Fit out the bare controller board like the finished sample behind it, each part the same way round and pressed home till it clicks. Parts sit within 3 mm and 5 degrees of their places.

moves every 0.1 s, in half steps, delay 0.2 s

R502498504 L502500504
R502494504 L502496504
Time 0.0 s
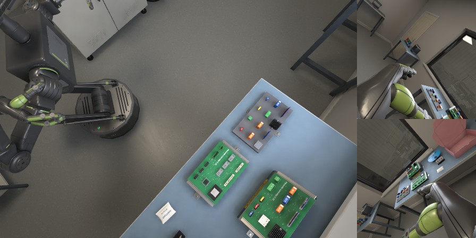C574 R388630303584518552548520415096t515488623i521606624m504606625r487607622l472604602e320680262 L416635413567509426425503433096t515512623i521394624m504394625r487393622l472396602e368666499

R502482502e500484500 L502484504e500484500
R500466502e500468500 L500468502e500466500
R500454504e500456500 L500454502e500454498
R502452504e500452500 L502452504e502456498
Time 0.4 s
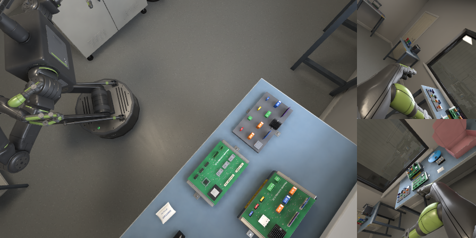C574 R388627303584518552548520415096t515488623i521606624m504606625r487607622l472604602e320679262 L417632413567509426426503433096t515512623i521394624m504394625r487393622l472396602e368665499

R502454504e500454500 L502454504e500458500
R502460504e500462500 L500462504e500464500
R500464504e500466500 L500466504e500466500
R500460504e500462500 L502462502e500462500
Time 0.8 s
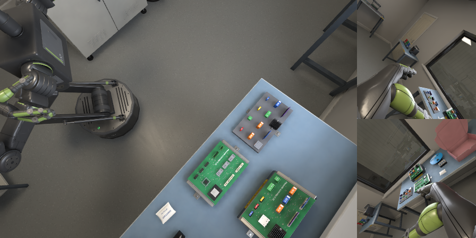C574 R388617303584518552548520415096t515488623i521606624m504606625r487607622l472604602e320668262 L417622413567509426425503433096t515512623i521394624m504394625r487393622l472396602e368655499

R502464504e500466500 L502466502e500464500
R502464502e500466500 L500464504e500466500
R500466502e500468500 L500468504e500468500
R500468504e500470500 L502470504e500470500
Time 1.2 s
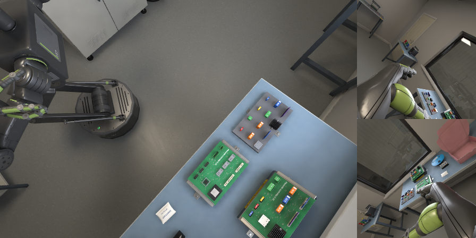C574 R388609303584518552549520415096t515488623i521606624m504606625r487607622l472604602e320661262 L416615413567509426425503433096t515512623i521394624m504394625r487393622l472396602e368647499

R500476504e500478500 L502476504e500474502
R502488504 Le500486502
hold
hold
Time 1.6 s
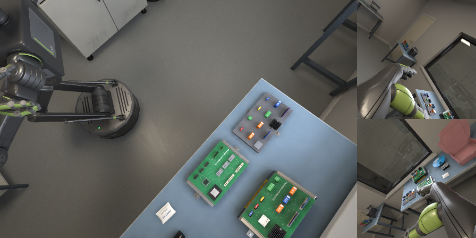C574 R388604303584518552549520415096t515488623i521606624m504606625r487607622l472604602e320654262 L417609413567509426425503433096t515512623i521394624m504394625r487393622l472396602e368640499

hold
hold
hold
B504500496
B511500489
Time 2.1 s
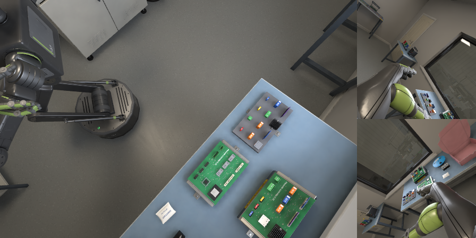C574 R388604303584518552548520415096t515488623i521606624m504606625r487607622l472604602e320654262 L417609413567509426426503433096t515512623i521394624m504394625r487393622l472396602e368640499

R504498504 B519501481
B526501475
B532501468
B538500462
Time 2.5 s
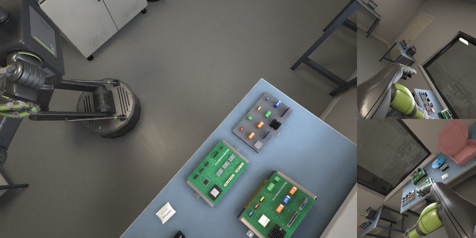C574 R389604302585517549546520413096t515488623i521606624m504606625r487607622l472604602e321654263 L421609411564509424423504436096t515512623i521394624m504394625r487393622l472396602e376640499

B544500455
B549500450
B554500445
B558500442
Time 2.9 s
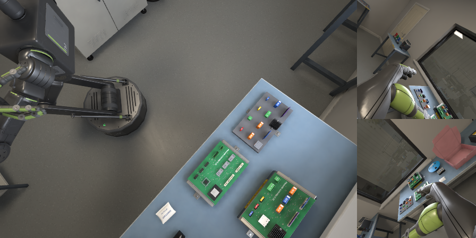C574 R396604299591518537534520408096t515488623i521606624m504606625r487607622l472604602e323654270 L442609403554509416416503446096t515512623i521394624m504394625r487393622l472396602e413640495

B562500438
B566500434
B568499432
B568499431
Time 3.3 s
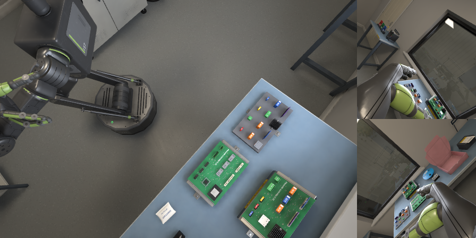C574 R403604294596518523519520404096t515488623i521606624m504606625r487607622l472604602e326654276 L465609390540509409408503460096t515512623i521394624m504394625r487393622l472396602e446640486

B569499430
B570499429
B569499430
B567499432
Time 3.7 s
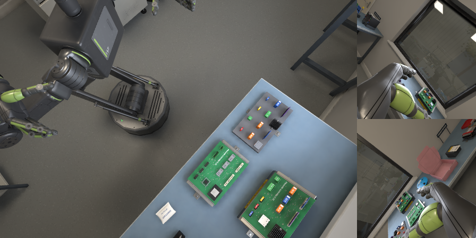C574 R411604285598518499496520402096t515488623i521606624m504606625r487607622l472604602e333654286 L494609363517509402401503483096t515512623i521394624m504394625r487393622l472396602e504640457

B565499435
B562499438
B558500442
B553500446
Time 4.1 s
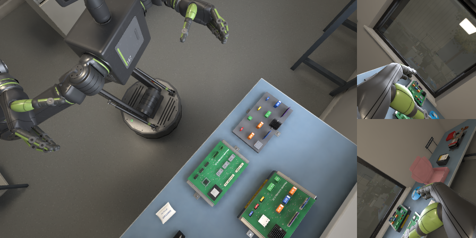C574 R417604276597518482478520404096t515488623i521606624m504606625r487607622l472604602e338654291 L512609337499509400400503501096t515512623i521394624m504394625r487393622l472396602e534640433

B549500451
B543500457
B537501462
B531501469
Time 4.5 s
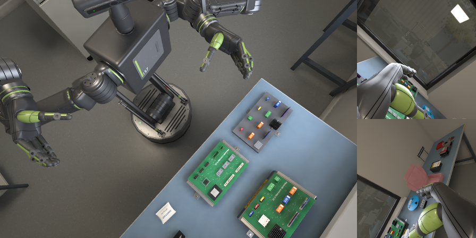C574 R420604267592518466462520409096t515488623i521606624m504606625r487607622l472604602e345654295 L524609311482509402402503518096t515512623i521394624m504394625r487393622l472396602e561640403

B524501476
B517500483
B510500490
hold
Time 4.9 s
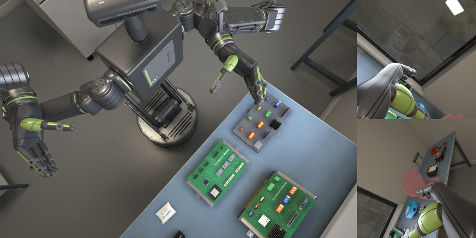C574 R421604261588518457454520414096t515488623i521606624m504606625r487607622l472604602e349654297 L529609295473509404404503528096t515512623i521394624m504394625r487393622l472396602e575640383

hold
hold
hold
hold
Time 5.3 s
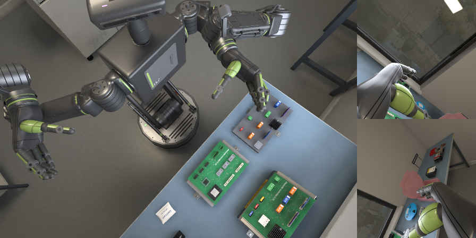C574 R420604260588518455452520414096t515488623i521606624m504606625r487607622l472604602e350654297 L529609293471509405404503529096t515512623i521394624m504394625r487393622l472396602e578640379

hold
hold
hold
hold
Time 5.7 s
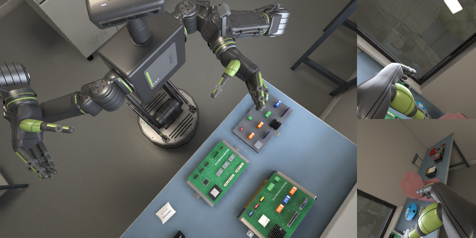C574 R420604260588518455452520414096t515488623i521606624m504606625r487607622l472604602e350654297 L529609293471509405404503529096t515512623i521394624m504394625r487393622l472396602e578640379

Lm500503500
Li498500500m500520498r500513502l500503502
Li496500500m500547483r501546492l502524507
Li495500500m502557459r502562468l506556494
Li496500500m502541454r502552450l507562465
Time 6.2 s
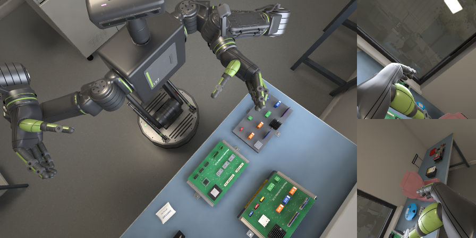C574 R420604260588518455452520414096t515488623i521606624m504606625r487607622l472604602e350654297 L529609293471509405404503529096t515512623i520394624m504406625r487400623l472397603e578640379

Lm502517466r501522455l505540454
Lr501505476l502511463
Lm500501495l500500487
Lt500498501i500504501m500500498r501500495l500499494
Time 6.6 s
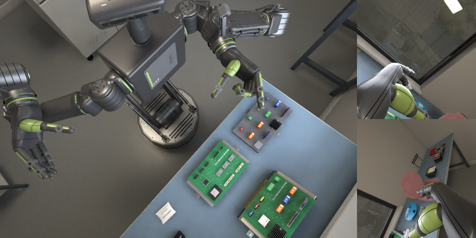C574 R420604260588518455452520414096t515488623i521606624m504606625r487607622l472604602e350654297 L529609293471509405404503529072t515512623i516395624m506456577r489460573l479462569e578640379

R512496497502496502500 L506504497502500500500t500488501i500517501
R523494490505492506500 L512510495506500497500
R539492482505486508500 L517516490510500495500t500487501i500513500
R550492479507482511500 L521522486512500495500i500513500
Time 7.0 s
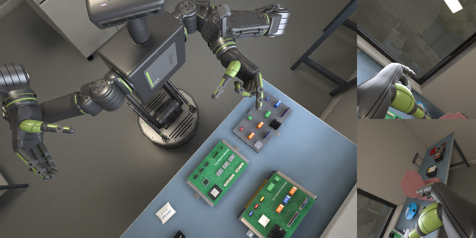C574 R422603259589520458454521413096t515488623i521606624m504606625r487607622l472604602e350652295 L530610292471511405404504529057t515504625i515409625m506456574r490460566l478461560e578640379

R560494474509476513500 L525528484513500493500t500495498i500514500
R569496469511472515500 L528534481517500490500t500491499i500513500
R573502467511470515500 L534540479521502490500t500489500i500512500
R575508469509468515500 L538546478521502490500t500488500i500511500
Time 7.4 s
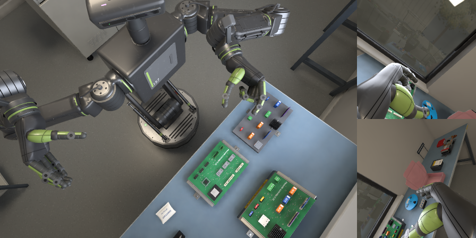C574 R433603255592529473466522409096t515488623i521606624m504606625r487607622l472604602e352646289 L534615289472521406405506530041t515496624i515422625m506456574r490460566l478461560e578641381

R576514471507468513500 L541550482521502490500t500488500i500511500
R574518471507468513500 L541552482523502490500t500490500i500505500
R572522471507468511500 L541554484523504490500t500490500i500504500
R569528469505466510500 L541556486523506492500t500490500
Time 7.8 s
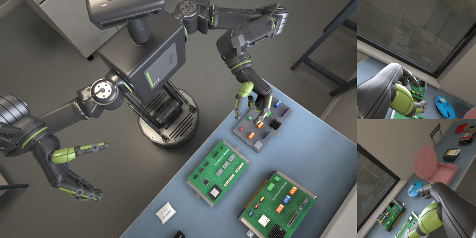C574 R451607248591542501489527404096t515488623i521606624m504606625r487607622l472604602e362639271 L543628284473541413406508533019t515480624i516436625m506456574r490460566l478461560e579644385

R570534471503466510500 L543556490523504492500t500497500
R570538473503466508500 L544556494523504492500t501483495i503520493m500500498r500500498l501500499
R570544473503466506500 L544558496521506492500t500496500i500501500m500500501r499500500l501500500
R566550474500464504500 L544558498519508492500t501483495i502514495m500500499r500500499l500500499
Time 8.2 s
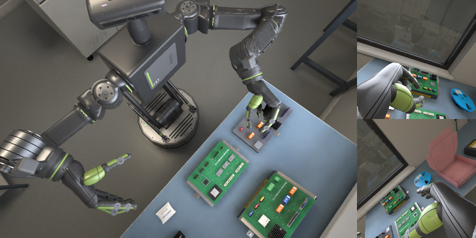C574 R466615242584548526512531406096t515488623i521606624m504606625r487607622l472604602e374643257 L552641281473557423408508538007t515471624i516441625m506456574r490460566l479461559e579647388

R564558474500464502500 L542558502519508492500t499507502i498490503m500500501
R562566474498464500500 L541558504519506492500t499504502r500500501l500500501
R560574474496466496500 L541558506518506494500
R558580475493468493500 L541560508518508494500
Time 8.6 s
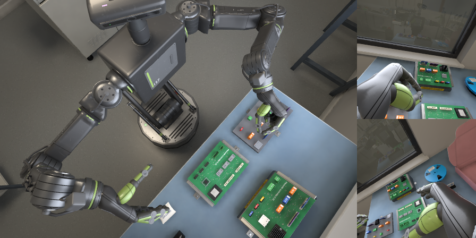C574 R478626237574549546534532411096t515488623i521606624m504606625r487607622l472604602e379647252 L560653281473568432410507543000t515464623i517446623m506456574r490460565l478461559e580649391

R552584477491470491500 L541558512518508494500
R547588482491472491500 L541558514516508495500
R541592484489476489500 L540556516514508495500
R537596485487478487500 L540554516514506495500
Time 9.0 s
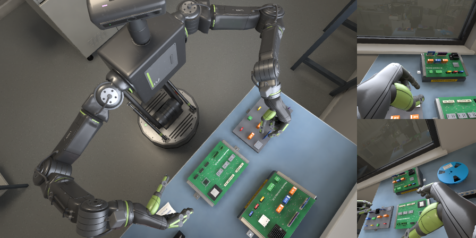C574 R490645231563549561556526421096t515488623i521606624m504606625r487607622l472604602e385653249 L569667283472578444413505549006t515469625i516439625m506456574r490460566l479461560e580652394

R529596487485482487500 L536548517514506497500
R523592490483484490500 L530542517512506497500
R519584492485488491500 L526536518508504497500
R514572497487492491500 L524532516506504497500
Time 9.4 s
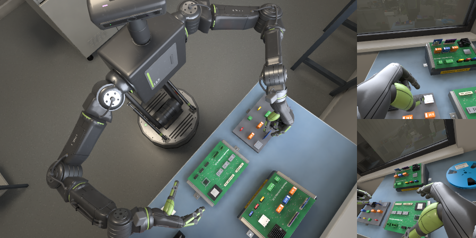C574 R497666227557549566570513430096t515488623i521606624m504606625r487607622l472604602e388663248 L578679286472584454416502554006t515468625i516439625m506456574r490460566l479461560e580655397

R510558499487494493500 L519526512506504497500
R506544501489496495500 L513518511504502498500
R504526502494498497500 L507510507
R500508502 L503502506502500500500
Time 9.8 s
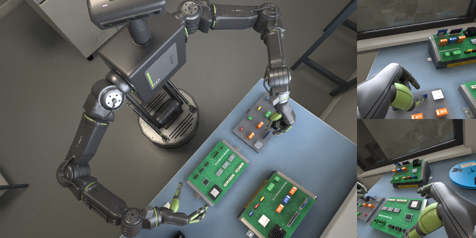C574 R500682226556552565575502434096t515488623i521606624m504606625r487607622l472604602e391672249 L582686289472587459418501557006t515468625i516439625m506456574r490460566l479461560e580657399

hold
hold
hold
hold
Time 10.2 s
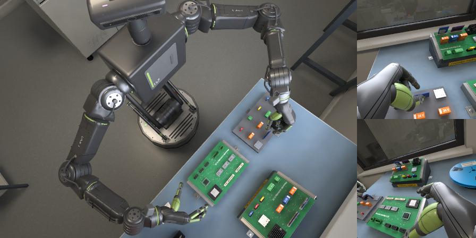C574 R500684226556553564575500434096t515488623i521606624m504606625r487607622l472604602e391674250 L583687289472587460418500557006t515468625i516439625m506456574r490460566l479461560e580657400

hold
R498494504 L500496502
R499494506
R500496504 L498496504
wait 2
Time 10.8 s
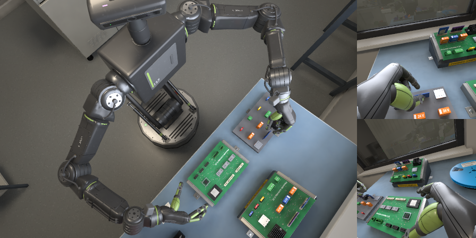C574 R500684226556553564575500434096t515488623i521606624m504606625r487607622l472604602e391673250 L583687289472587460418500557006t515468625i516439625m506456574r490460566l479461560e580657400

L500504496
L497512492
L497526490
L497536492500502500500
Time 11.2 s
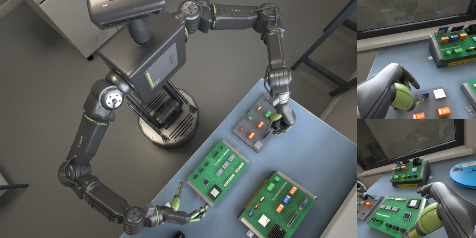C574 R500684226556553564575500434096t515488623i521606624m504606625r487607622l472604602e391673250 L583688288472587460418500557006t515468625i516439625m506456574r490460566l479461560e580657399

L498534496
L500524502
L500512504
hold
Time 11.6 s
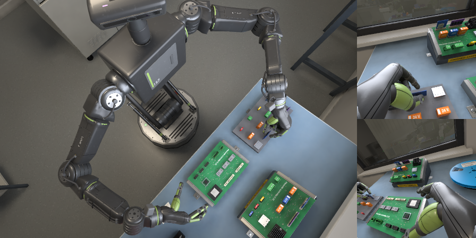C574 R500684226556553564575500434096t515488623i521606624m504606625r487607622l472604602e391673250 L582695287472587460418500558006t515468625i516439625m506456574r490460566l479461560e579661398

hold
L500500502t500493500i500503501
L500500500
Lt500493499i500505500
Lt500493500i501507500
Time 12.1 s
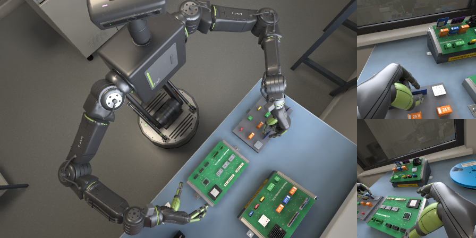C574 R500684226556553564575500434096t515488623i521606624m504606625r487607622l472604602e391673250 L582696287472587460418500558003t515466625i516440626m506456574r490460566l479461560e579661398

Li501507500
Lt501498500
Lt501492496i502510496m500500499r500500499l500500499
Lt502484493i503516493m500500497r500500497l501500497
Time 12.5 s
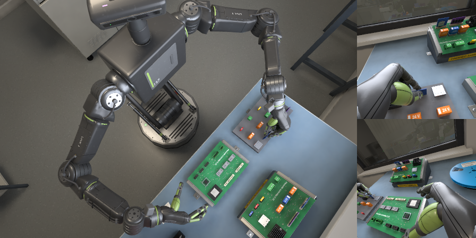C574 R500684226556553564575500434096t515488623i521606624m504606625r487607622l472604602e391673250 L582696287472587460418500558000t515460625i516446626m506456574r490460566l479461560e579661398

L498484500t502478490i503520491
L494468497t502479491m500500497r500500497
L480460482m500500497r500500497l501500497
L462460463t503481492i501519491m500500497e502476456
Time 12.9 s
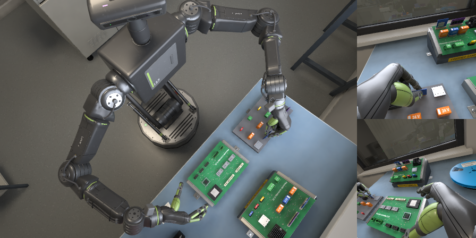C574 R500684226556553564575500434096t515488623i521606624m504606625r487607622l472604602e391673250 L582694286472587460418500558000t515458624i518448626m506456571r490460564l479461557e579661397

L447462445m500500497r500500497e498478438
L436468434m500500497r500500497l500500498
L429474428
L427482426t505481492m500500497r500499497l500500498
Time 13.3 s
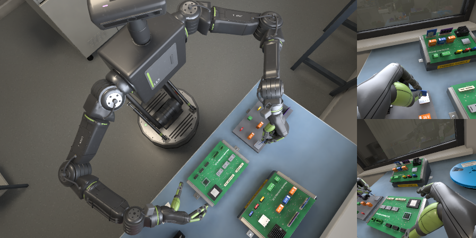C574 R500684226556553564575500434096t515488623i521606624m504606625r487607622l472604602e391673250 L571686275472587460418500558000t514458624i517448625m506456567r490460560l479461555e579656384

L429490430498498500500
L438496437m500500497l500499498
L447504449
L460512461m500499498r499499499
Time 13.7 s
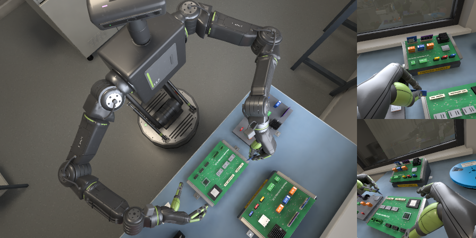C574 R500684226556553564575500434096t515488623i521606624m504606625r487607622l472604602e391673250 L556684259472587460418500557000t514458624i517448625m506456564r490459558l479461552e573654366

L476518478
L489518493r500499499l500499499
L498510500
hold
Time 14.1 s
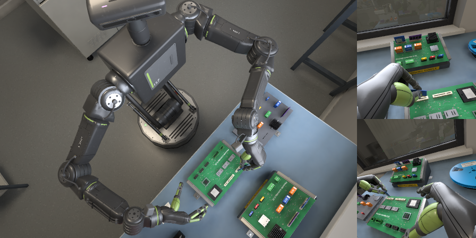C574 R500684226556553564575500434096t515488623i521606624m504606625r487607622l472604602e391673250 L550687253472587460418500557000t514458624i517448625m506455563r490459557l478460551e570656359

Lt506481492r500498499l500499500
hold
hold
L498498504502496500500
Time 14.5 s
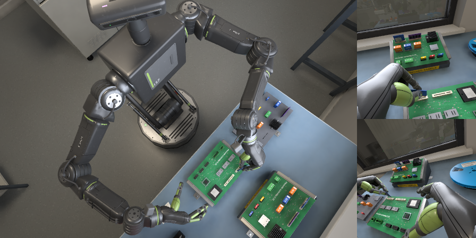C574 R500684226556553564575500434096t515488623i521606624m504606625r487607622l472604602e391673250 L550688253472587459418500557000t514458624i517448625m506455563r490457556l478458551e570656359

L498498504502490502500
L498498502502486504500
L498498502502482504500
L498498502502482502500
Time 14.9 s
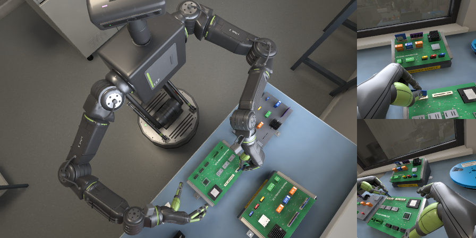C574 R500684226556553564575500434096t515488623i521606624m504606625r487607622l472604602e391673250 L550688253473587459414498552000t515458624i517448625m506455563r490457556l478458551e569656358

L498498504502482502500
L498498504502486504500
L498498504502492502500
hold
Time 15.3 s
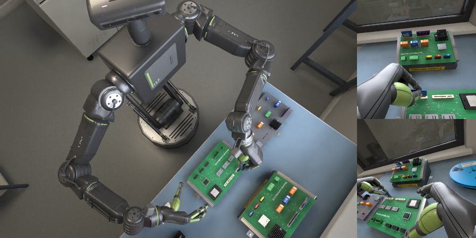C574 R500684226556553564575500434096t515488623i521606624m504606625r487607622l472604602e391673250 L550688253477588458409495540000t515458624i517448625m506455563r490457556l478458551e567656355

L500498502500498500500
hold
hold
L498500504498496498500t507481492i503518492
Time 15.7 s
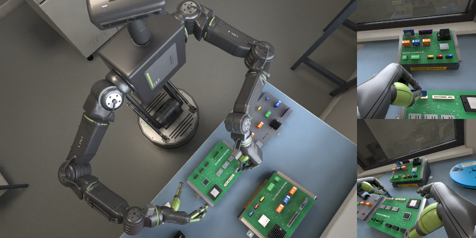C574 R500684226556553564575500434096t515488623i521606624m504606625r487607622l472604602e391673250 L550688253477588458408495538000t515458624i517448625m506455563r490457556l478458551e567655354

L496500504495494494500
L496502504
L498504504500498498500
L500506504
